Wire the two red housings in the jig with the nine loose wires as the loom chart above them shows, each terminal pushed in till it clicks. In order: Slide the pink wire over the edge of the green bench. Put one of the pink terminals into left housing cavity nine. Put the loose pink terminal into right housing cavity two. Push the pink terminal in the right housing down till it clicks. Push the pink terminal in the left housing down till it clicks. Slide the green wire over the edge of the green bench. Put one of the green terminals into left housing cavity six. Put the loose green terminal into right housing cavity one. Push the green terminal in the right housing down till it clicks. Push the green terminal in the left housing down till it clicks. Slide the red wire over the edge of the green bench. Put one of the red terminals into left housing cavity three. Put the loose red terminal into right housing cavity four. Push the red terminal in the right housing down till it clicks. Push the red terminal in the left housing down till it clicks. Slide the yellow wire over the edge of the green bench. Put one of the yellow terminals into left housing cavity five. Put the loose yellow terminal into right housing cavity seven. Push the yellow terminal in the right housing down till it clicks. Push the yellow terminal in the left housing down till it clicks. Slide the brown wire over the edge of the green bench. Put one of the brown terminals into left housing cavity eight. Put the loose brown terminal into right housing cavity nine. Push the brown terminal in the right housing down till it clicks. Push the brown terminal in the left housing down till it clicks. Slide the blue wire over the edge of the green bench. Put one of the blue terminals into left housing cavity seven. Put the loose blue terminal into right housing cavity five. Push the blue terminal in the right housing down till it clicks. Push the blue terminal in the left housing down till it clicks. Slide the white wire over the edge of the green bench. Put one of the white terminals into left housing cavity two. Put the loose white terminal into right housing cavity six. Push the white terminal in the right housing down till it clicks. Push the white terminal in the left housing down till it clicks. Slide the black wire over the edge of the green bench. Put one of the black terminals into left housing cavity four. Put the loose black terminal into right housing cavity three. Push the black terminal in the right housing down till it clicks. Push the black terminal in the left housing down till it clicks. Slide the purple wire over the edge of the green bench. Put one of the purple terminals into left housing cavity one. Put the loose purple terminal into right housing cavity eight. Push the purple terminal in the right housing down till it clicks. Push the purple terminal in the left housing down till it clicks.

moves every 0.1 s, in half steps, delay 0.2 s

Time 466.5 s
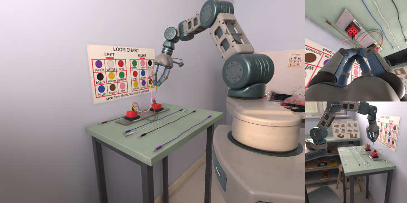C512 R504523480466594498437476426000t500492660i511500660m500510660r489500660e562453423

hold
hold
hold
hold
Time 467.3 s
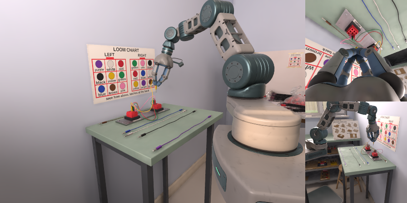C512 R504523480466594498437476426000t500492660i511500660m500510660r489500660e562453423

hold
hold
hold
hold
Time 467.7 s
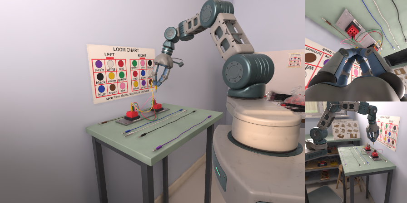C512 R504523480466594498437476426000t500492660i511500660m500510660r489500660e562453423

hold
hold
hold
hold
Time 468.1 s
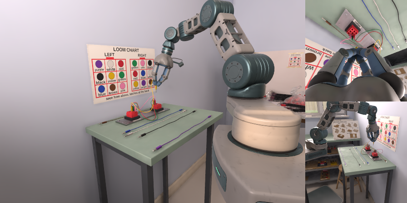C512 R504523480466594498437476426000t500492660i511500660m500510660r489500660e562453423

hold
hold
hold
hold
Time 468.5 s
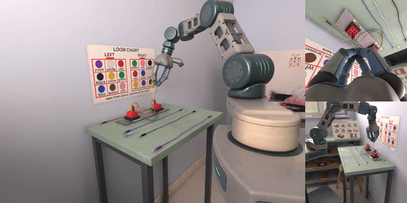C512 R504523480466594498437476426000t500492660i511500660m500510660r489500660e562453423

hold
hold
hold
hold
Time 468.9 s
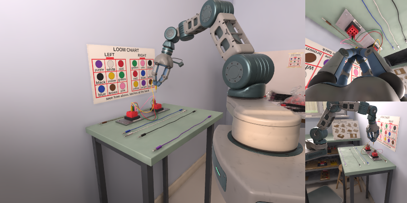C512 R504523480466594498437476426000t500492660i511500660m500510660r489500660e562453423

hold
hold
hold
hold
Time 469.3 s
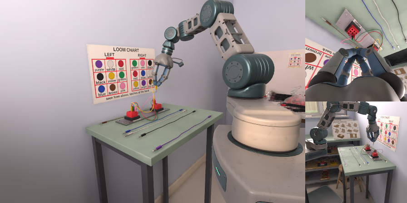C512 R504523480466594498437476426000t500492660i511500660m500510660r489500660e562453423

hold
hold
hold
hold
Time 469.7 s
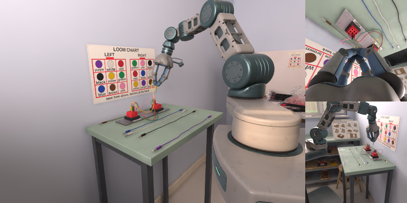C512 R504523480466594498437476426000t500492660i511500660m500510660r489500660e562453423

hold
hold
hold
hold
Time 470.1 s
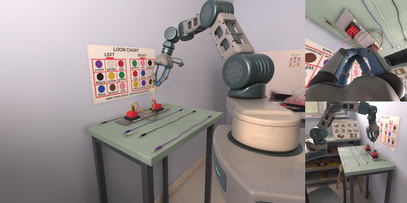C512 R504523480466594498437476426000t500492660i511500660m500510660r489500660e562453423

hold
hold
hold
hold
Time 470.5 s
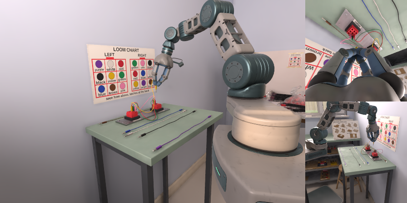C512 R504523480466594498437476426000t500492660i511500660m500510660r489500660e562453423

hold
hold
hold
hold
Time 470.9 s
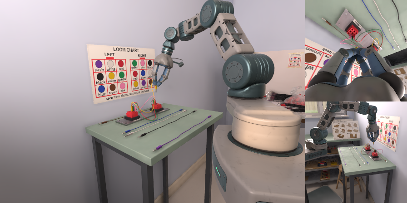C512 R504523480466594498437476426000t500492660i511500660m500510660r489500660e562453423

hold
R503526490514500503500
R510552481525500506500
R515558484520500503500
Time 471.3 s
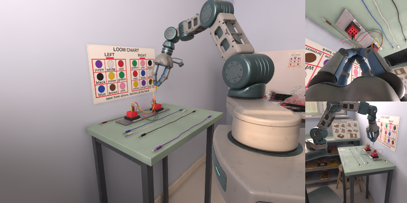C512 R504523480465594500437476426000t500492660i511500660m500510660r489500660e564452421

R508554497
R500550504
R499538503
R500526500502502499500
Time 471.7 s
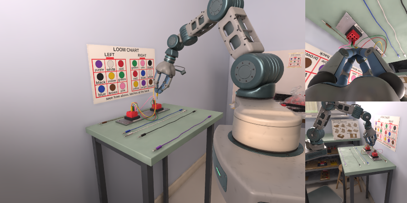C512 R505537478463593509438483424000t500492660i511500660m500510660r489500660e566451416

R498520501
R498516501
R498516501
R498510501
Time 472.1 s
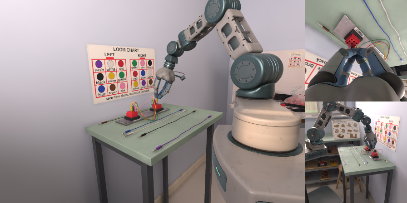C512 R505541478464593511437484424000t500492660i511500660m500510660r489500660e565452418

hold
hold
hold
hold
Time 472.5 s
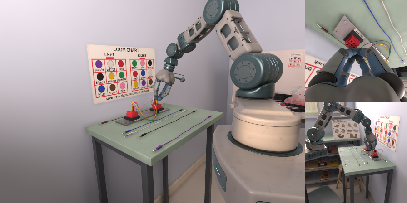C512 R505543479464593511437484424000t500492660i511500660m500510660r489500660e564452418

R499504503
R497508503
R497512503
R497512503t500512494m500487493
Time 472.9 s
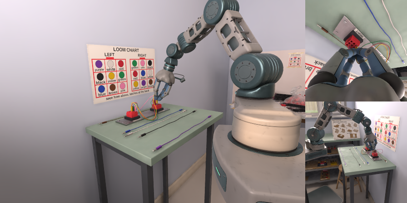C512 R505544479464593511437484424000t500492660i511500660m500510660r489500660e564453419

Rt500505496i492500495m500493495r508500495
Rt500494497i504500497m500505497r496500497
Rt500484499i512500498m500512498r489500498
Rt500486498i512500498m500513498r488500498
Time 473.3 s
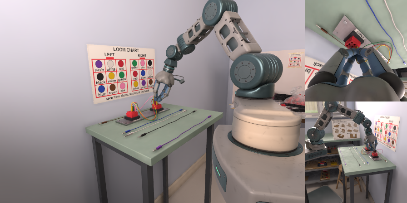C512 R504545479464593511437484424003t500490659i512500659m500511659r488500659e564453419

R500500500r487500499
Rm500505500r488500500
Rr496500501
Rr501500501
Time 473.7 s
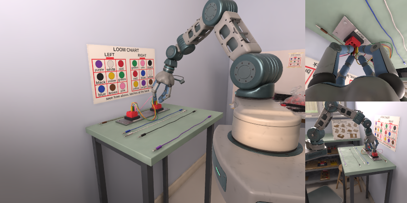C512 R504545479464593511437484424028t500476657i523500658m500523657r475500657e564453419

R500498500
R500496500
R500494500
hold
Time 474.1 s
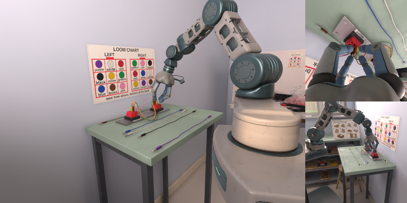C512 R504545479464593511437484424029t500476657i524500658m500524657r476500658e564453419

hold
hold
R500492500t500492500i508500500m500508500r492500500
R497484499497502499500
R490480497486514497500t500494500
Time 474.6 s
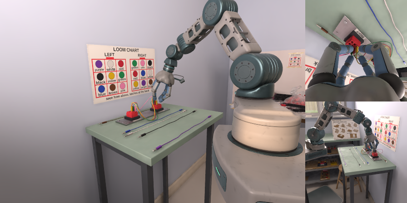C512 R504544480464593511437484424032t500475657i525500658m500525658r475500658e564453419

R482482496473528495500
R476490498462540490500m500501500
R473494497460544489500
R478498498465536492500
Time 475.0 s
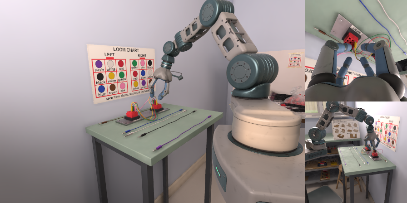C512 R501540479468595500423475441044t500469657i532500658m500532658r469500658e559455423

R484500497476526494500
R489502498489514498500
R488504496
R492506496498500501500
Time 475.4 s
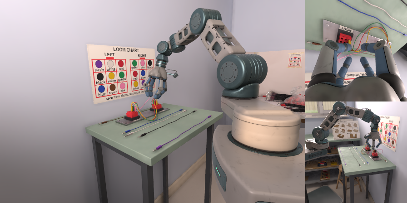C512 R497540478472595489412470463044t500469657i532500658m500532658r468500658e553459430

R495508498
R497510499
R499514498
R502520499
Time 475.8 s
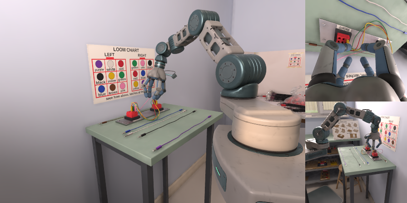C512 R496542477472595488412469463043t500470657i532500658m500532658r468500658e552460430

R504526499t500498501
R504532499t500495502
R502536495t500491504
R499534492t500488506
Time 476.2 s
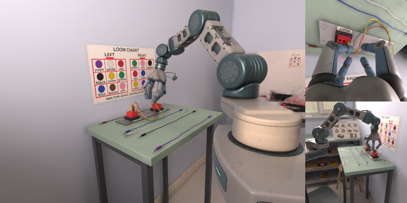C512 R498544478472595489412470463036t500477653i532500658m500532658r468500658e552460430

R498532490t500483508
R496530495t500480509
R494530500t500476509
R492530501t500473510
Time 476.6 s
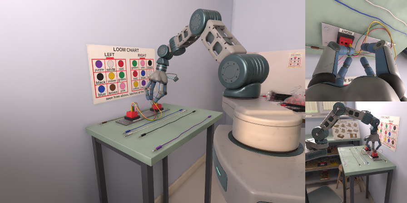C512 R499545478472595490412470463031t500481652i532500658m500532658r468500658e553460430

Rt500470510
Rt500468511
Rt500466511
R494530500t500464510
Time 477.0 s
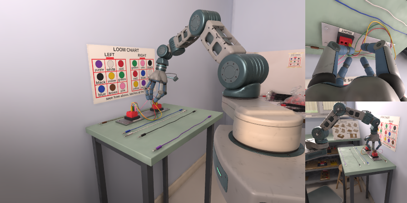C512 R498545478472596490412471463033t500480652i532500658m500532658r468500658e552460430

R494518502t500464509
R497502503t500463508
R501478504t500465507
R503458501498506501500
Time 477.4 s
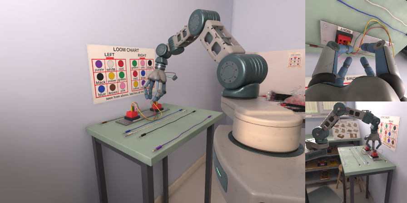C512 R496542477473596489412470462043t500469658i532500658m500532658r468500658e551460430

R494448489502522495500t500479502e505472468
R470448464507538489500t500516497e492460443
R454466451509550484500t500525496
R451484448510556481500t500524496
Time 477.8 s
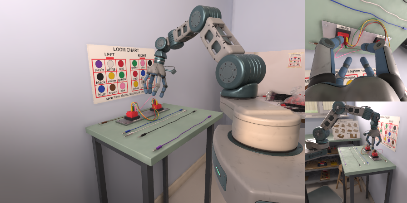C512 R494533475475597494406474477068t500444662i532500658m500532658r468500658e551454423

R452492450510558481500t500512497
R453494449512558481500
R452494450511560479500
R452494450511560479500
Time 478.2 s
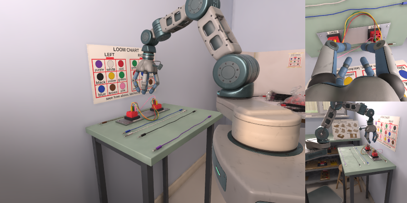C512 R485530464489599510402487517045t500468658i532500658m500532658r468500658e543449410

R450496450511560479500
R452500452510556481500
R464522466507544485500
R483544483505528490500
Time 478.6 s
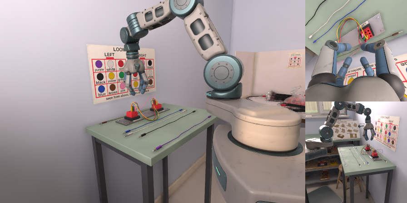C512 R475529454509598517418498557044t500468658i532500658m500532658r468500658e525450403

R497544497504514494500
R503532503
R507528506
R510526511
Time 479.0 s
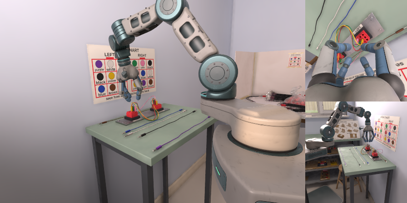C512 R473538452517597518426500568044t500468658i532500658m500532658r468500658e517453403

R508518510
R504512505
R503512501
R503514501
